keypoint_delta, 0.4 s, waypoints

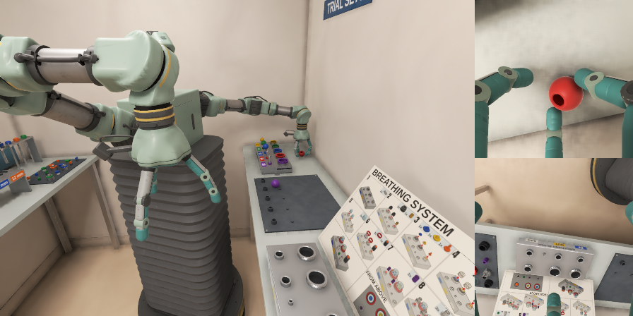R -135 246 383, 0 100 0, 31 0 95, 142, tips 0 -82 147, 71 41 147, -71 41 147. L 348 561 1358, 0 100 0, -24 0 97, 47, tips 0 32 146, 27 -16 147, -28 -16 147. Base. Camera 583, -2 39 92, 100 5 0

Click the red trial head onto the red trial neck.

L505504503486501500511501499t500500500i500500500m500500500
